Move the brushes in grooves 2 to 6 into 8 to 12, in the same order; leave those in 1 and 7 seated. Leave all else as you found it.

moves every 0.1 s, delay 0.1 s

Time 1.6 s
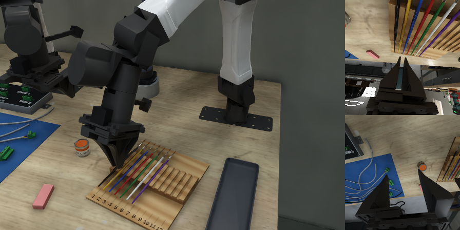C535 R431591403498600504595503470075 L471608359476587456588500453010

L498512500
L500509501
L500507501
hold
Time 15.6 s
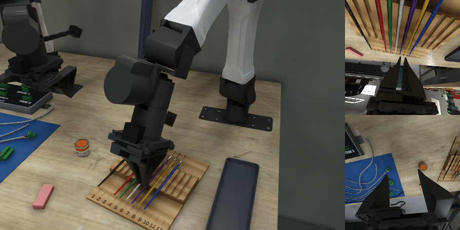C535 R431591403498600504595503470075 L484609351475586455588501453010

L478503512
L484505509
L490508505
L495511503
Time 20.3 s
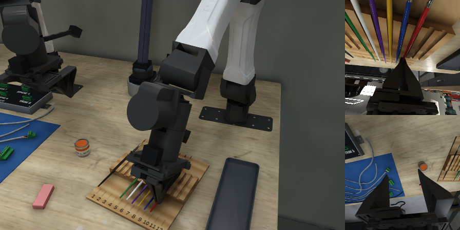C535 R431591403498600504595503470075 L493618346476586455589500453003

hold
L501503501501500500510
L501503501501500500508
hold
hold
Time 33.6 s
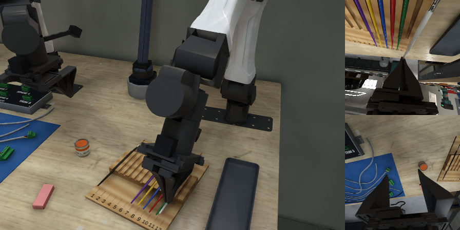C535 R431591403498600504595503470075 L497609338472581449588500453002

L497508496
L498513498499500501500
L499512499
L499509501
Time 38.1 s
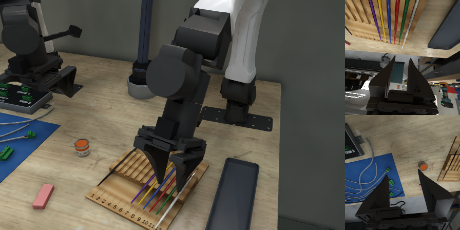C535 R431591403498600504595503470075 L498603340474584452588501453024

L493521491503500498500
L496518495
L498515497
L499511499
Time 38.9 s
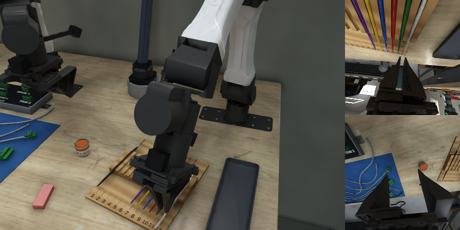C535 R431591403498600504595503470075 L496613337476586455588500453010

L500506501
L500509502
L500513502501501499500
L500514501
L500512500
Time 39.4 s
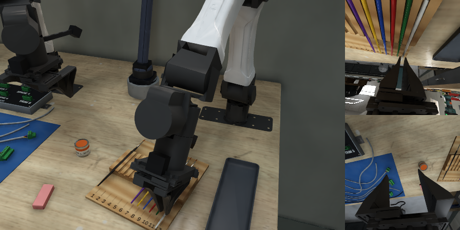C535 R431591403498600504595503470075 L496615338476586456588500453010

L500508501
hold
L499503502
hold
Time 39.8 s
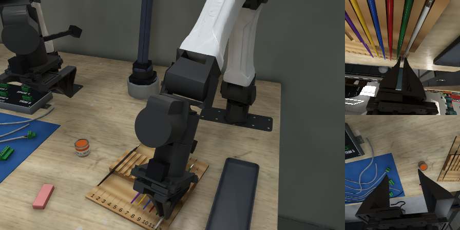C535 R431591403498600504595503470075 L496618337476586456588500452010

L500503501500500500490
hold
hold
L500502501
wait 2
L500498502
L501493503
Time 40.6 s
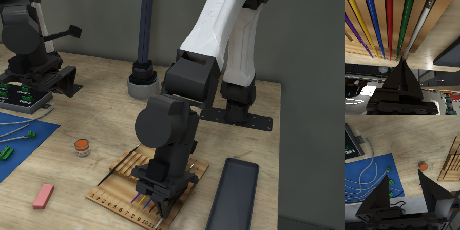C535 R431591403498600504595503470075 L496618337476586455588500453002

L503492506
L504491508
L504493510
L504496511
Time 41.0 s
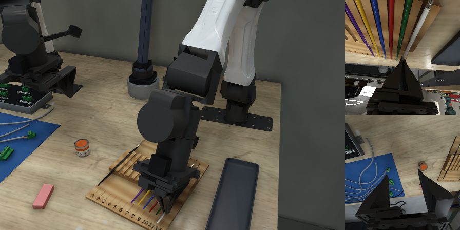C535 R431591403498600504595503470075 L497616339476586456588500453002

L505499509
L504500506
hold
L500499502
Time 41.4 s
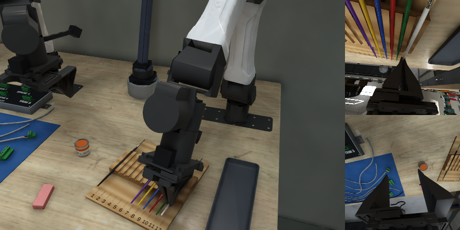C535 R431591403498600504595503470075 L499615342476586456588500453002

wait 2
L501504501
L501508502
L501510502
L500509501
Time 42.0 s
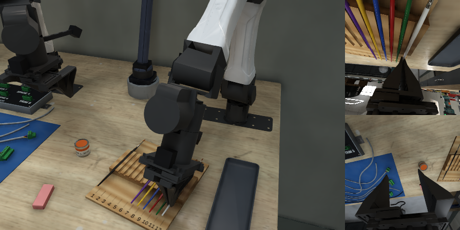C535 R431591403498600504595503470075 L499617343476586456588500453002

L500507500
hold
hold
L500500500500500500500
hold
hold
hold
L500500500
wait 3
L500500500500500500510
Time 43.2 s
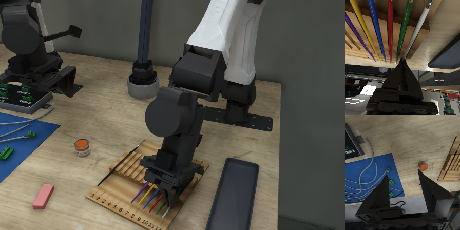C535 R431591403498600504595503470075 L499618343476586455588500453002

L500500500500500500508
hold
hold
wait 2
L500493501501500500500
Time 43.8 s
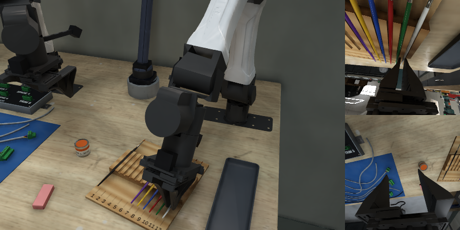C535 R431591403498600504595503470075 L499618343476586455588500453010

L499486501
L499476501
L501467501499500501540
L501456506499500501540
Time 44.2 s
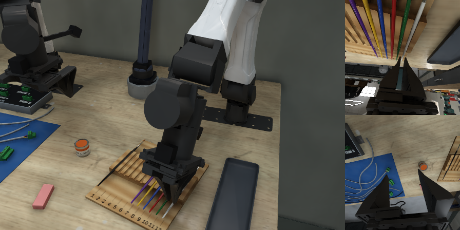C535 R431591403498600504595503470075 L500612343476587456588500453010

L504451511499500501540
L508455513500500501537
L508465514500500500500
L505480510
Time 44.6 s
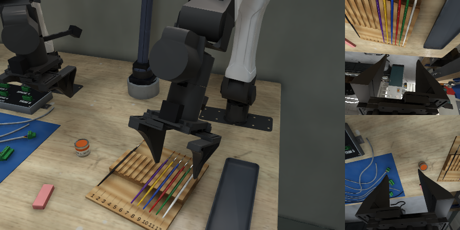C535 R431591403498600504595503470075 L502595347476586456588500453075

L503491504
hold
hold
hold
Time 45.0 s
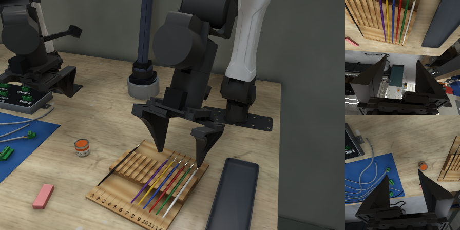C535 R431591403498600504595503470075 L503593349476587456588500453075

hold
hold
hold
hold
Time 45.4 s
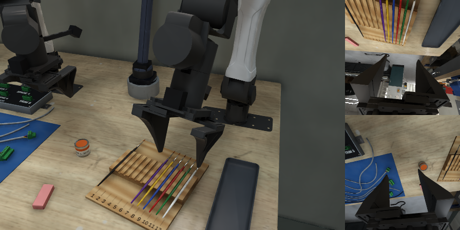C535 R431591403498600504595503470075 L503593349476587456588500453075

hold
hold
hold
hold
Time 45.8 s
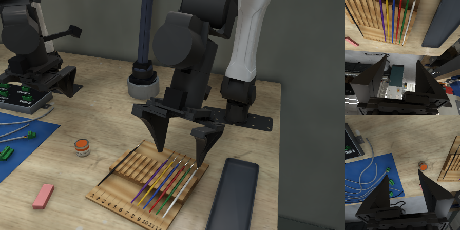C535 R431591403498600504595503470075 L503593349476587456588500453075

done
